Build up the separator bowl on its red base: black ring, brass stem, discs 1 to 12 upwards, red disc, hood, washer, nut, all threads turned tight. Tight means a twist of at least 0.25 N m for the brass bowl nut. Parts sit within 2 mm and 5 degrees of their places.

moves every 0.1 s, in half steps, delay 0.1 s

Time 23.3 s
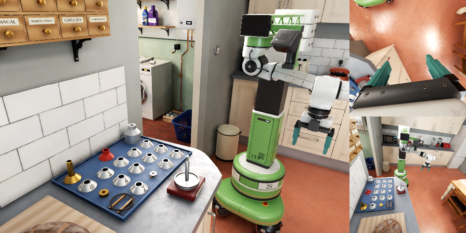C524 R626619450500600500579500438094e674579515

hold
R500506500
R500518500e500518500
R500532500e500534500
R500538500e500540500
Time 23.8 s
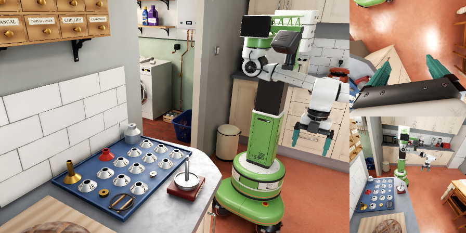C524 R626622450500600500579500438094e674580515

R500528500e500530500
hold
R500502500
hold
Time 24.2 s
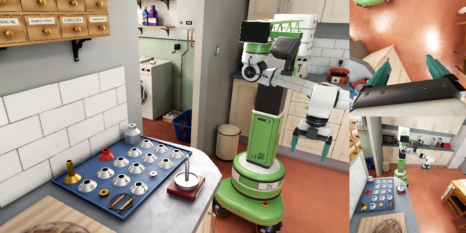C524 R626627450500600500579500438094e674587515

hold
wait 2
R498496499
R492490490496502502500
R484482476491506504500
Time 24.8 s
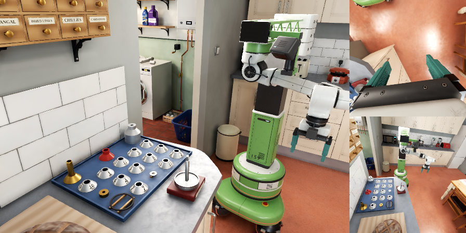C524 R626627450500600500579500438094e673587515

R476472464486508508500e487502487
R466460453482510510500e479500480
R458450443476514511500e476498478
R451438434474516512500e471494475
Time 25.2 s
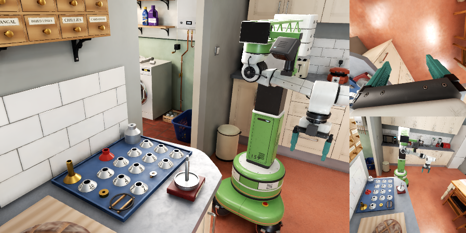C524 R621621442495599491575498434094e670586512

R444426427470518514500e464496471
R437414423466520517500e461498471
R434404421462520519500e455496467
R431394422460520519500e452496468
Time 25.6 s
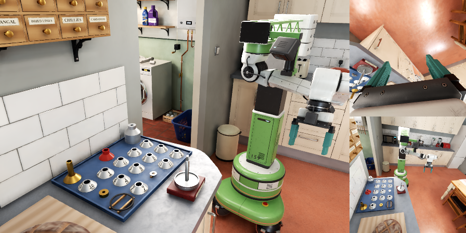C524 R610606427482594471567490426094e663585506

R430386423457520520500e447498467
R432380424454520521500e445496468
R434378428454520521500e436500467
R438378433456518522500e434500470
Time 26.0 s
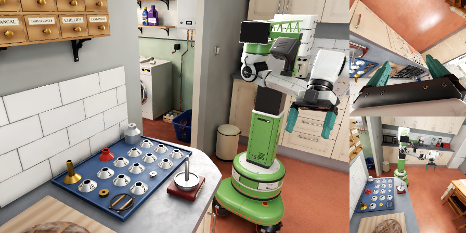C524 R595582410463578449557476422094e651584498

R443382436456514522500e433498472
R448384439457510523500e429496474
R452392444458508526500e429500477
R456400446461506528500e429500482
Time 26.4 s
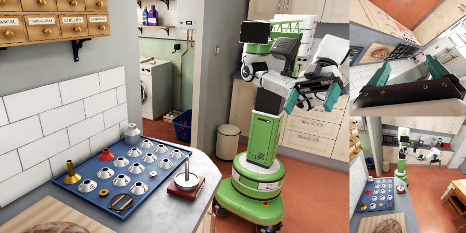C524 R581554395444548433554459426094e633582491

R460408447465502530500e423498483
R460402447469498542500e424492486
R469388448476494561500e426484489
R483378452487490574500e434472492
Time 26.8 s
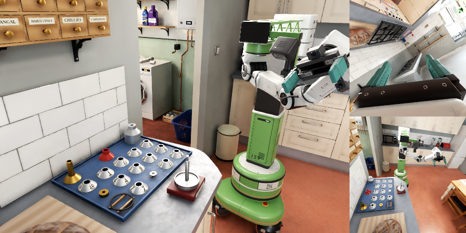C524 R574536385435520426561457434094e621580488

R497378460494490581500e443470497
R511392464500490583500
R520410465506490581500
R523432467509492576500
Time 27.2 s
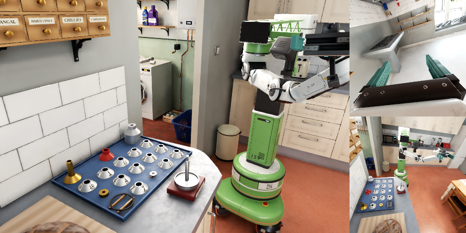C524 R572512376440480422580494440094e608573487

R522450469512492571500
R521468471514494565500
R517482473515494559500
R511494474516496550500
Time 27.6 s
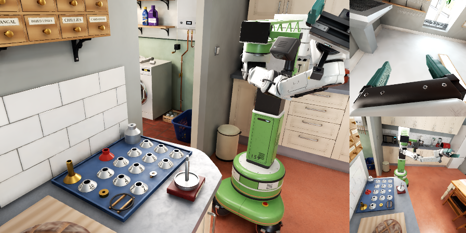C524 R576501369460461417573540445094e600567488

R507502478516496543500
R503506483513496536500
R501508487510498530500
R499508490510498522500
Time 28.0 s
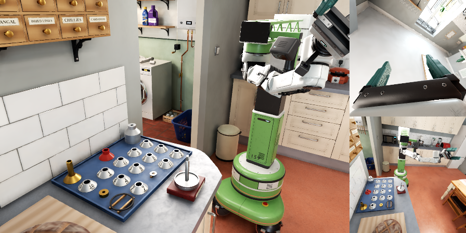C524 R578501364475460412557567453094e595563489

R501504494508498514500
hold
hold
hold
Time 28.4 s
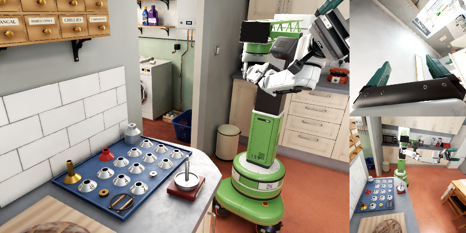C524 R578503363480462410549576457094e593562490

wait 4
R501498503
R497492505499500502500
R494482510497498505500
R488468516494498506500
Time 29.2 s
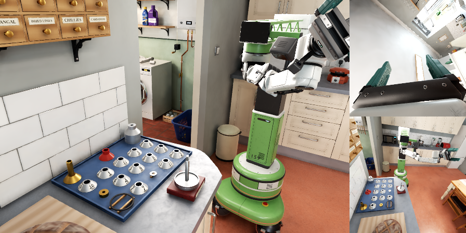C524 R578502363481461410549576457094e593562489

R486458522492496509500
R485448531492494514500
R480442539490494515500
R483436546491492518500
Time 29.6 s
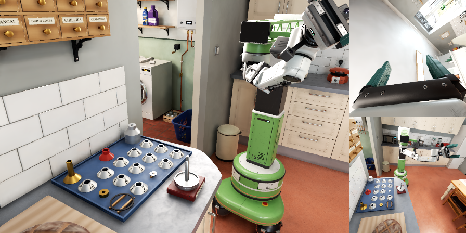C524 R575494367486456412545577454094e587561491

R485434554491490522500
R490436562493490526500
R495442568495490530500e430496529
R499452573498490534500e430498532
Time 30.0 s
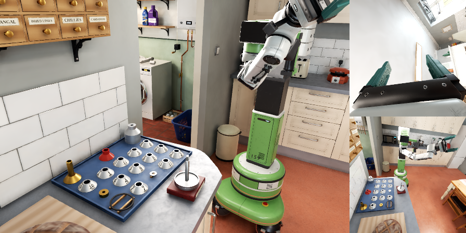C524 R571480378499449414535580452094e575560495

R505468571503492537500e426496539
R509484572508492540500
R512506571514494542500
R510532567520496543500
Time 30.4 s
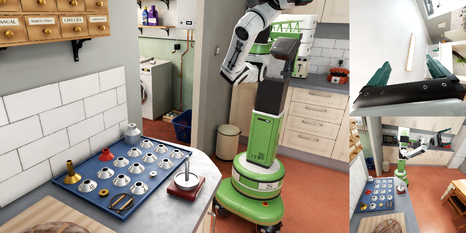C524 R572473393517453414516588455094e560559503

R505556564526500545500
R500580561532502543500
R488602561537506542500
R472624560543512541500e431494587
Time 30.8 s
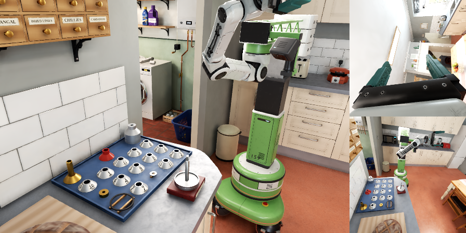C524 R573484407529477407487595472094e542557518

R457640565546518540500e438496588
R442652570549522538500
R427660579552526535500
R417662592554530531500
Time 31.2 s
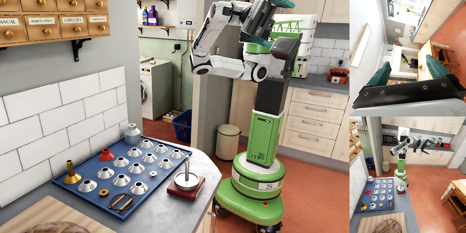C524 R564513421518515403458590506094e528556537

R408662605553534528500e465490605
R402656618551536525500e472494601
R402646630549538524500e479494602
R406634639547538522500e487488600
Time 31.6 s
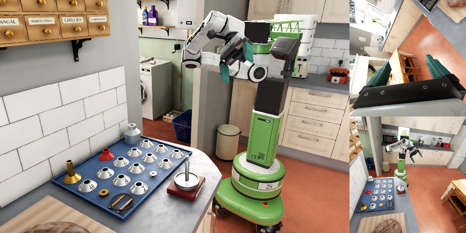C524 R545548443488550415448570549094e520554560

R413622646544540520500e493490595
R420610650542540517500e499490589
R431596652539538517500e504490585
R440580649535534515500e508494578
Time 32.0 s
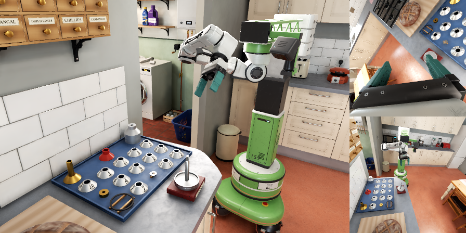C524 R526575474457569442458542581094e518552581

R452568640531532515500
R462556632528530513500
R474544621524528510500
R481534606520524510500e512496548
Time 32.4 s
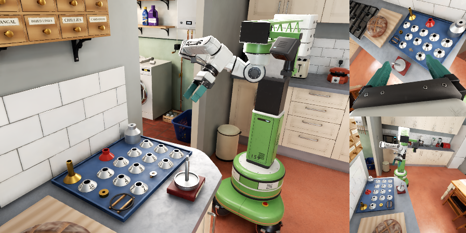C524 R515590505439574471476518596094e520551598

R488528591518520509500e510500541
R491522575515516507500e509500531
R496514556511512505500
R498510541508508503500
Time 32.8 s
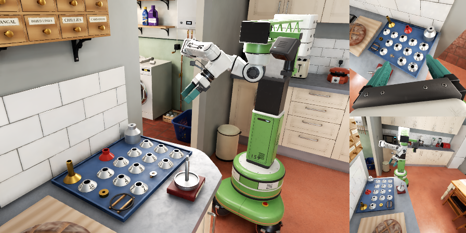C524 R511597527430571492492503600094e523550609

R500504523503506502500
R499502509
R500500500
hold
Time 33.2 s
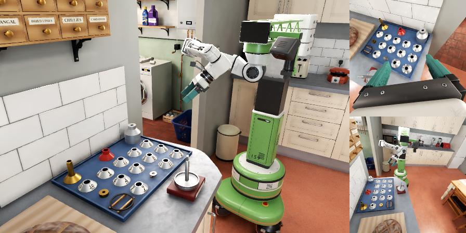C524 R511598531429571496495501600094e524550611

hold
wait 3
R501500498
hold
hold
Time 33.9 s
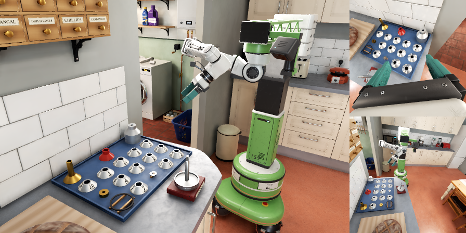C524 R511598531429571496495501600094e524550610

hold
B501501499
B504504497
B509509494
B514515490
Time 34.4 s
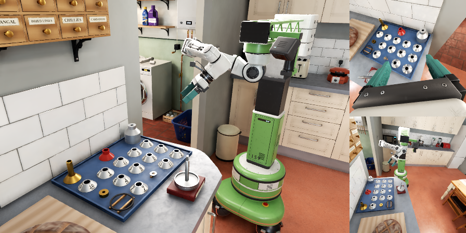C524 R510598530429571497496501600094e524550610

B518520486
B522524483
B526528480
B530531477
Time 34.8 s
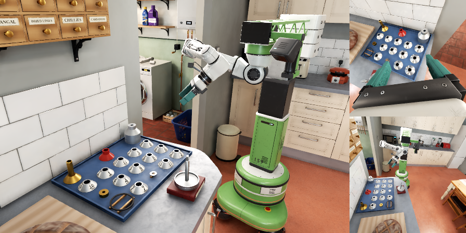C524 R507598523429571500501501600094e524550602

B533534474
B536537473
B538540471
B540541470
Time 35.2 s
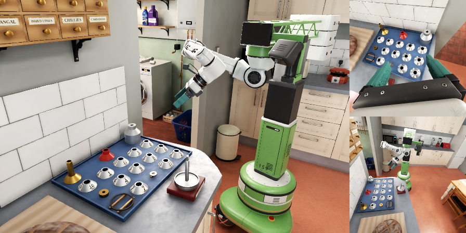C524 R500598514430571506510501600094e524550591

B541542470
B540542470
B540542469
B539541470
